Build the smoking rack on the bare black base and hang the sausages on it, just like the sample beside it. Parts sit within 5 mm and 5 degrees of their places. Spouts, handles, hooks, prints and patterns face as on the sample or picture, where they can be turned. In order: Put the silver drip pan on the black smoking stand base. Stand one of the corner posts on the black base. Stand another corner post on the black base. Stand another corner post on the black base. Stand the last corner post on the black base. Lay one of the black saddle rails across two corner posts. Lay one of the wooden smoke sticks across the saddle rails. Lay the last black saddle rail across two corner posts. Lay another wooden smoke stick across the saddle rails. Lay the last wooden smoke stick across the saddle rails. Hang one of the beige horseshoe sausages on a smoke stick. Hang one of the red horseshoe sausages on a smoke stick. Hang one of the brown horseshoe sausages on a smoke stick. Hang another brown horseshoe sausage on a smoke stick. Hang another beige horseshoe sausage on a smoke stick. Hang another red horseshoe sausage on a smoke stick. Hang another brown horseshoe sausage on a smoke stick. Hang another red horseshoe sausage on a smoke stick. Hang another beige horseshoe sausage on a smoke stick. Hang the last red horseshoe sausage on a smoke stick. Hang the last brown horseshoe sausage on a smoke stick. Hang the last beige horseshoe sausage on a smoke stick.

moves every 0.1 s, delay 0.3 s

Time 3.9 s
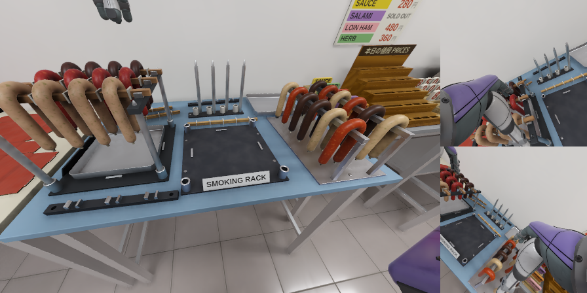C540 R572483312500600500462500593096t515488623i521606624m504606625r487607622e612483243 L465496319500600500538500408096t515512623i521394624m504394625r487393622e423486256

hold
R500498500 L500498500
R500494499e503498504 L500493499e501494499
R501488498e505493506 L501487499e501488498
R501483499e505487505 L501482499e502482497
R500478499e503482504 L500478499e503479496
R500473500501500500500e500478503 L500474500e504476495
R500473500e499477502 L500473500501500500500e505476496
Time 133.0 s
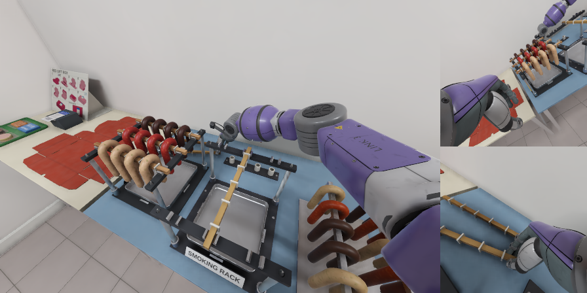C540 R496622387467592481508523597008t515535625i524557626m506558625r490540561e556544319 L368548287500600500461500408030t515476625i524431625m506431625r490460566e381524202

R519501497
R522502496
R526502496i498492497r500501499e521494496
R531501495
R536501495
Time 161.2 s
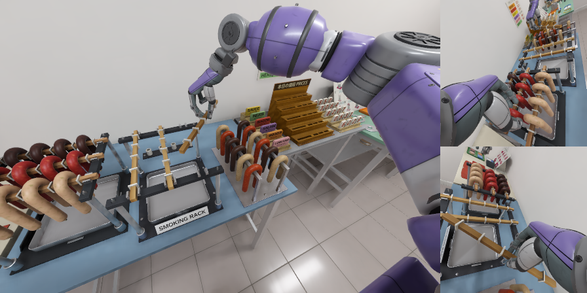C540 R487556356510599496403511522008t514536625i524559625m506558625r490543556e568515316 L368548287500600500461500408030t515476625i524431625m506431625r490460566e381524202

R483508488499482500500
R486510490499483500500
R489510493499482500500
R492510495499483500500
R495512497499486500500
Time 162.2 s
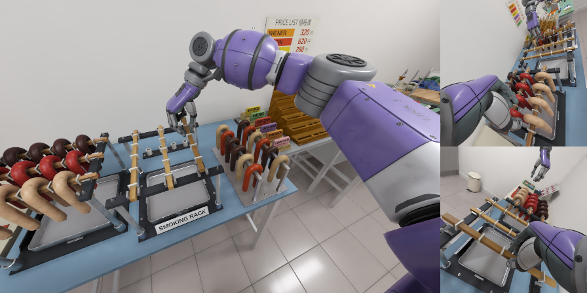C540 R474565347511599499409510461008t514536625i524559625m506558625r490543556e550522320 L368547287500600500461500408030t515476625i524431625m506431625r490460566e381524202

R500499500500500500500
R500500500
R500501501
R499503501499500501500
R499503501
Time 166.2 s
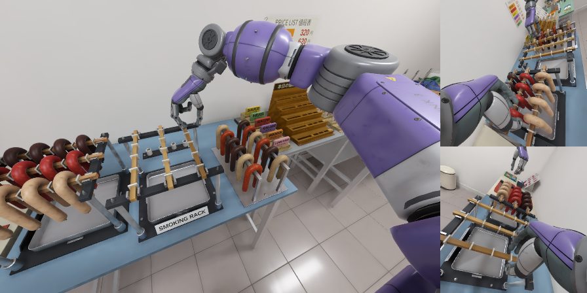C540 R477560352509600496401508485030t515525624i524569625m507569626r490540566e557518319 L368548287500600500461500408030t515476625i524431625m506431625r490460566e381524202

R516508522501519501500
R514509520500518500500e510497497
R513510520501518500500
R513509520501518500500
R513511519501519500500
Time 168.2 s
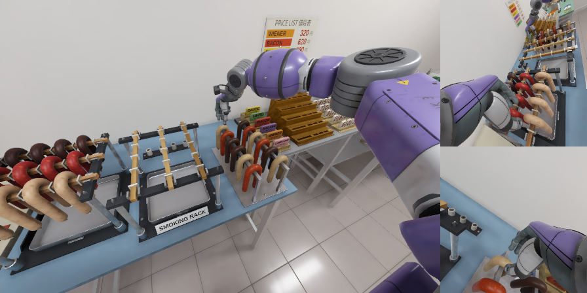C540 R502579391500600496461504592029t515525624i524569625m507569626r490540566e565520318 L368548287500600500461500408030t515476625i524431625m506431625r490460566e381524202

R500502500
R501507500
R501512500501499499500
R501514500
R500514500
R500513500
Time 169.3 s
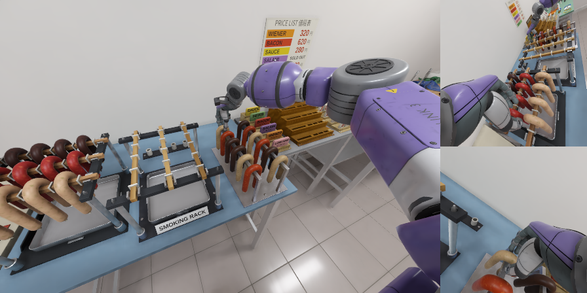C540 R503588391501600497461503592029t515525624i524569625m507569626r490540566e565524318 L368548287500600500461500408030t515476625i524431625m506431625r490460566e381524202

Rt500505500i500496500m500494500
hold
Rt500505500i500496500m500494500
Rt500505500i500496500m500494500
Rt500499500i500496500m500499499
Ri500498500
Rt500506498m500497498
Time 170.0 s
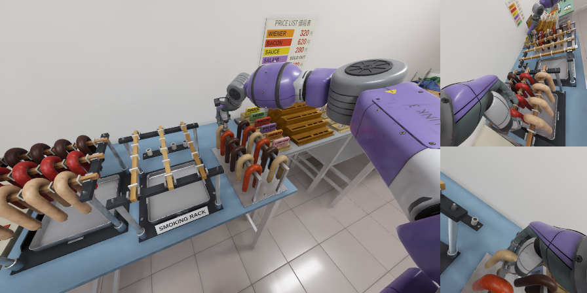C540 R503588391501600497461503592021t515529625i524565625m507564626r490540566e565524318 L368548287500600500461500408030t515476625i524431625m506431625r490460566e381524202

Rt501513497i499499499m499494498r500500497
Rt501514496i499497498m499493498
Rt501512497i499496498r500500497
R500492500i499495499r500500497
R500479500e502489498
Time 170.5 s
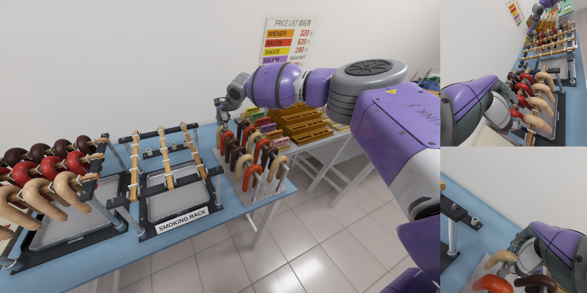C540 R503588391501600497461503592019t515529624i524563625m507563625r490540566e565524318 L368548287500600500461500408030t515476625i524431625m506431625r490460566e381524202

R499464500r500500497e500481498
R500453499
R500449500t500510497r500501497
R500452500
R497457495
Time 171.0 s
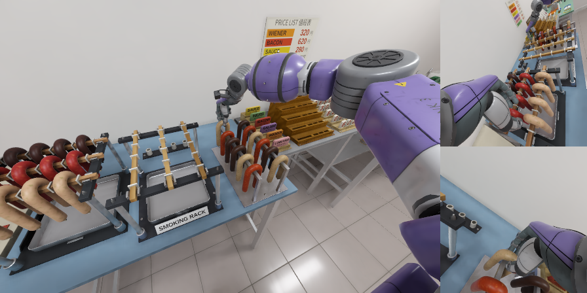C540 R503579391501600497461503592018t516531624i523564625m506562625r490540560e565519317 L368548287500600499461499408030t515476625i524431625m506431625r490460566e381524202

R494464485r500501498e504480493
R491470474e508478491
R488471464
R486474459
R486474458
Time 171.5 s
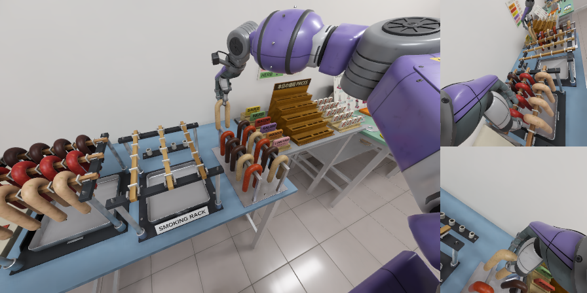C540 R502556388501600497461503592018t516530624i523564625m506562625r490542557e566509315 L368548287500600500461500408030t515476625i524431625m506431625r490460566e381524202

R486474457t499510497r500501500
R486474457499499500500
R487477454
R488482453e503492495
R488488452500499499500e500500500
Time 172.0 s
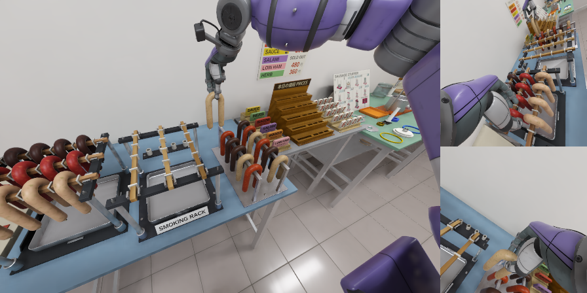C540 R495541367501600498461503592018t515530624i523564625m506562625r490542556e571499310 L368548287500600500461500408030t515476625i524431625m506431625r490460566e381524202

R488494451
R488500450e497498500
R488502450e494499502
R490507460
R493510475
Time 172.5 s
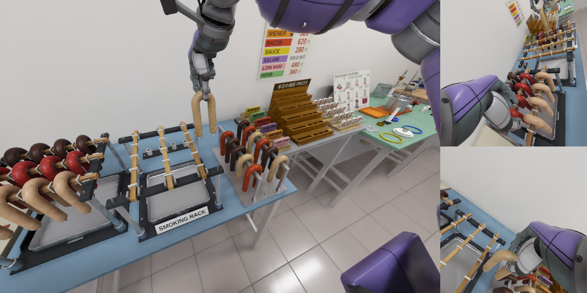C540 R489533341502600498460503591018t515530624i523563625m506562625r490543556e572496308 L368548287500600500461500408030t515476625i524431625m506431625r490460566e381524202

R496509487
hold
hold
Ri500496499m500492497
R500500500
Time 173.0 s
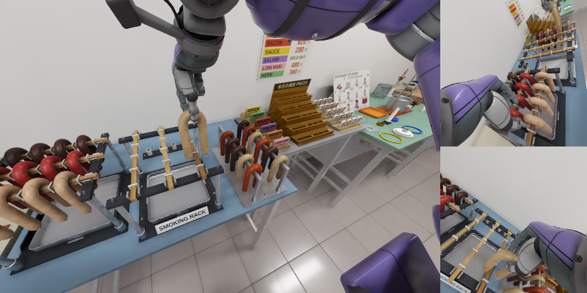C540 R485537323502600498459503591018t515530624i523563625m506562625r490543556e570495308 L368548287500600500461500408030t515476625i524431625m506431625r490460566e381524202

R500504500501499500500
R500511500502499501500
R500515500503499502500
R501515500504499501500
R501513499503499501500
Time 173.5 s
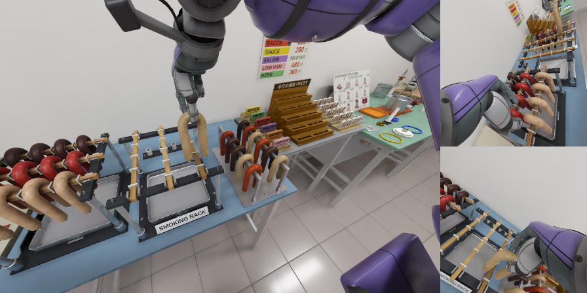C540 R485537323502600497459503591018t515530624i523563625m506562625r490543556e570496309 L368548287500600500461500408030t515476625i524431625m506431625r490460566e381524202

R500511499502498501500
R500515500502499501500
R500524500
R500533500500500500500e498511505
R500539500e498514506
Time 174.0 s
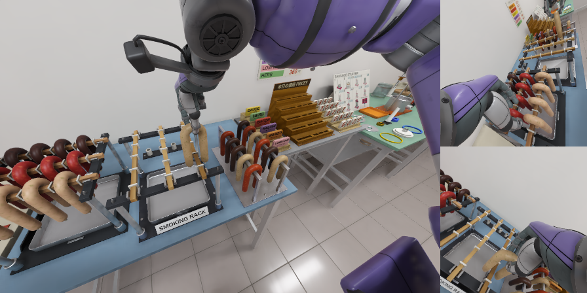C540 R485544323499600503457497590018t515530624i523563625m506562625r490543556e571499310 L368548287500600500461500408030t515476625i524431625m506431625r490460566e381524202

R500538500e497516507
R500533500e497517507
R500522500e497510504
R500510499
hold
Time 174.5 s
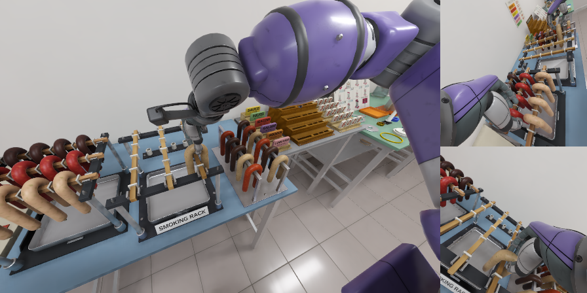C540 R485562323499600504457496590018t515530624i523563625m506562625r490543556e570506313 L368548287500600500461500408030t515476625i524431625m506431625r490460566e381524202

hold
hold
R501499501500502500500
R501498501500503500500
R500498500500504501500
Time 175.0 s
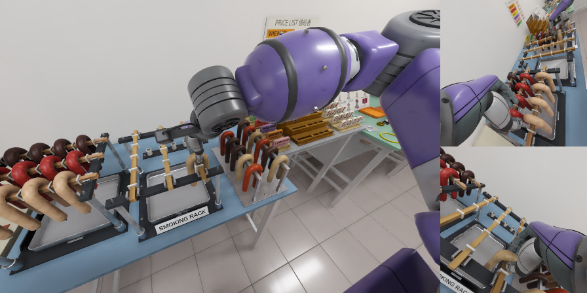C540 R484568323499600504457496590018t515530624i523563625m506562625r490543556e570509314 L368548287500600500461500408030t515476625i524431625m506431625r490460566e381524202

R501499500500505501500
R501500500500505500500
R500501499500504500500
R500501499
R500501500
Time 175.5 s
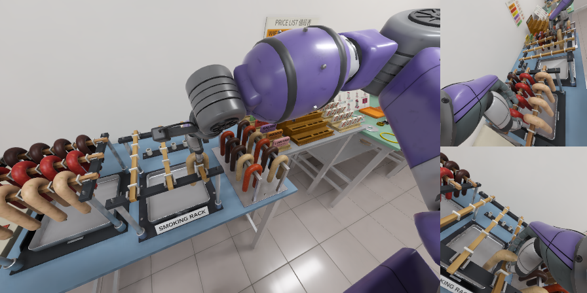C540 R485567323498600504461496592018t515530624i523563625m506562625r490543556e569508314 L368548287500600500461500408030t515476625i524431625m506431625r490460566e381524202

hold
hold
R500499500501499500500
R500499500501498499500
R500499500501497499500
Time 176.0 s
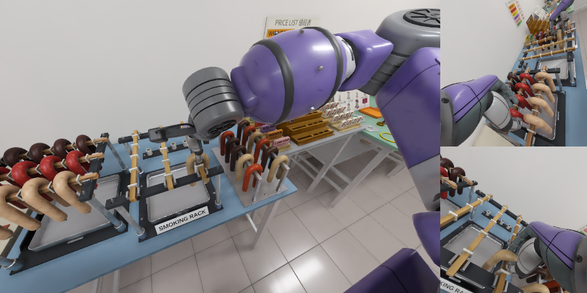C540 R485568323498600504465495594018t515530624i523563625m506562625r490543556e568508314 L368548287500600500461500408030t515476625i524431625m506431625r490460566e381524202

R499499500501497499500
R499499500501497499500
R499500500501498499500
R500501500501499499500
hold
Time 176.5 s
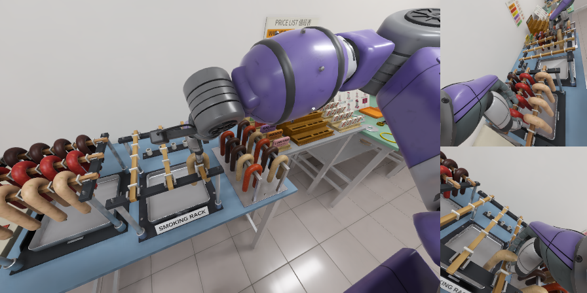C540 R485567323499600506462495592018t515530624i523563625m506562625r490543556e568508314 L368548287500600500461500408030t515476625i524431625m506431625r490460566e381524202

R500501500
hold
hold
Rt500507499m500494497
Rt500502500i500499500m500498499
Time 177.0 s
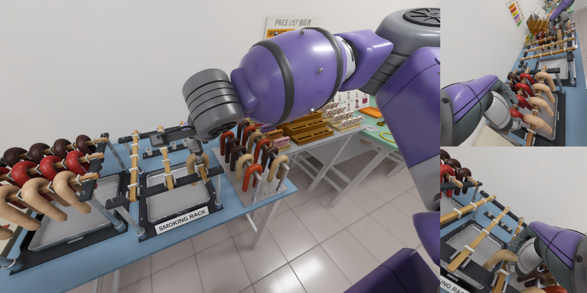C540 R485567323501600507460494591018t515530624i523563625m506562625r490543556e568508314 L368548287500600500461500408030t515476625i524431625m506431625r490460566e381524202

Rt500499500i500501500m500501500
Ri500502500m500502500
Rt500499499i500502500m500502500
Rt500498500i500503500m500502500
Rt500496500i500504500m500504500
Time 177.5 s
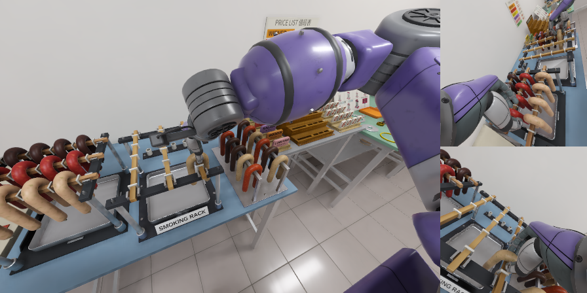C540 R485568323501600507460494591019t515529625i523563625m506562625r490543556e568508314 L368548287500600500461500408030t515476625i524431625m506431625r490460566e381524202

Rt500497500m500505500r500499503
Ri500502500r500499505
Rr500499505
R500498500i500502500r500499504
R500487500t500498501r500499502
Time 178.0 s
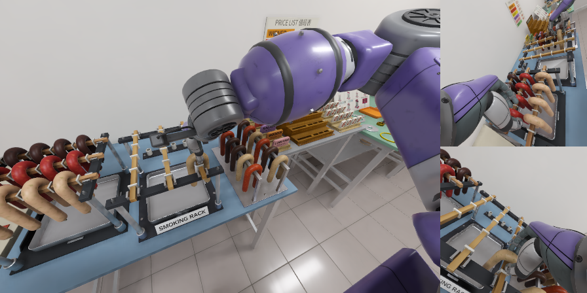C540 R485568323501600507460494591027t515526624i523568625m506568625r490543557e568508314 L368548287500600500461500408030t515476625i524431625m506431625r490460566e381524202

R501476502i500501500
R507475514498502500500r500499502
R513481528496503500500t501500500r500499503e517494492
R517495538496504500500e518504495
R518508543496505500500e514513499
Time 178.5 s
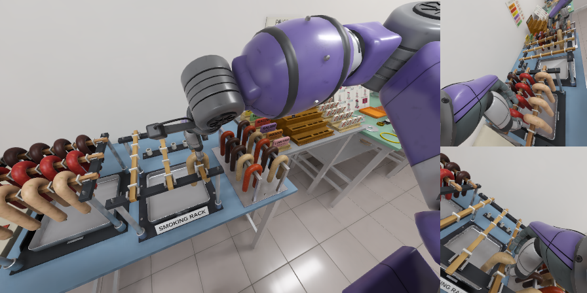C540 R485562323501600507460494591031t514524625i523570625m506570625r490541562e569506313 L368548287500600500461500408030t515476625i524431625m506431625r490460566e381524202

R519516544496504500500r500500501e512515500
R518517543498503500500
R519519544499502500500
R519519543499502500500
R519519543
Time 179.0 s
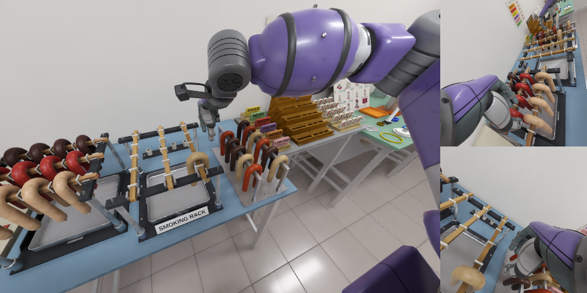C540 R493561342501600499466501594031t515524625i523570625m506570625r490540565e577509312 L368548287500600500461500408030t515476625i524431625m506431625r490460566e381524202

R519519542500501500500
R519519541499501500500e497510503
R516518537e495507504
R511517527500501500500
R507514516
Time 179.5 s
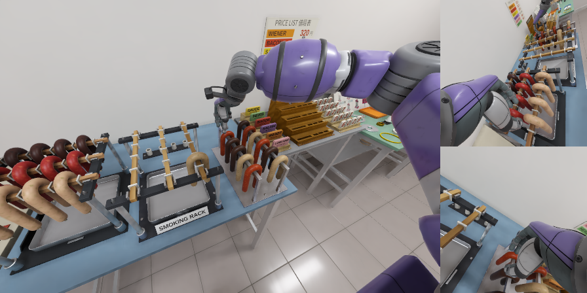C540 R503572366501600497469504595031t515524625i523570625m506570625r490540566e579517313 L368548287500600500461500408030t515476625i524431625m506431625r490460566e381524202

R503508506
hold
hold
hold
hold
